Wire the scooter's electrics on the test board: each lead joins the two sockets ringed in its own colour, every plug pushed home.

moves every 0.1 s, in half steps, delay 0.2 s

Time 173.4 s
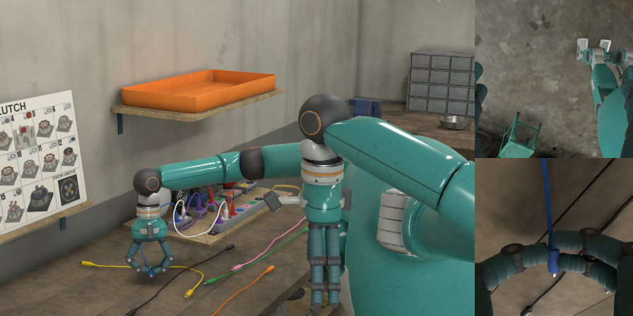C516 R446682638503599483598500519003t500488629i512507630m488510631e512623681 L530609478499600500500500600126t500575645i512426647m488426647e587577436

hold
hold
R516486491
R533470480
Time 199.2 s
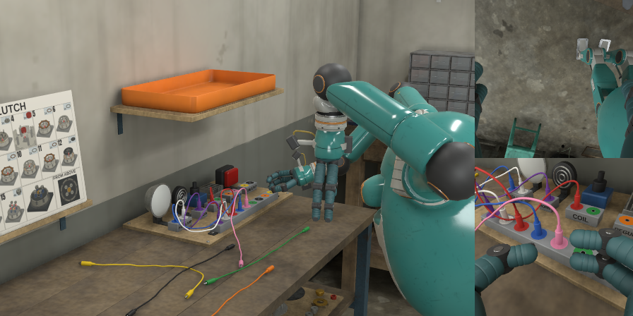C516 R526661756407536490489499599027t500477629i512521631m488521631e636588775 L545609561499600500527500596126t500575645i512426647m488426647e587577505

R523500477508476462500
R521502473510476462500
R521504473512478463500
R524508469514476459500
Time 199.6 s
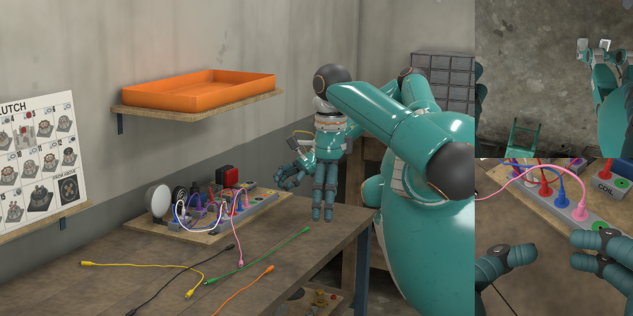C516 R533660750425562477470500596027t500477629i512521631m488521631e638582773 L545609561500600500527500596126t500575645i512426647m488426647e587577505

R524508463518470457500
R522510463522470457500e461542514
R522512463524470457500
R526516463526470457500
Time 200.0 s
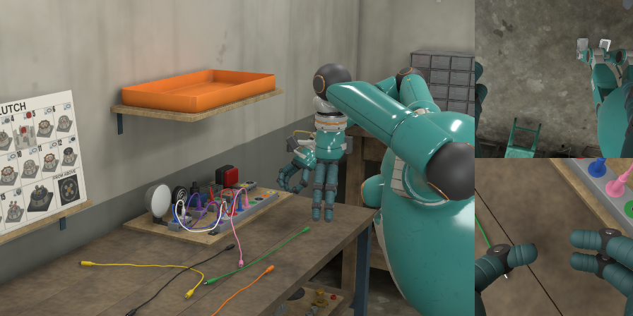C516 R539662743452584474452499588027t500477629i512521631m488521631e633587775 L545609561500600500527500596126t500575645i512426647m488426647e587577505

R524516461528470459500
R522518461532470462500
R522520463532470464500
R520520469530474470500
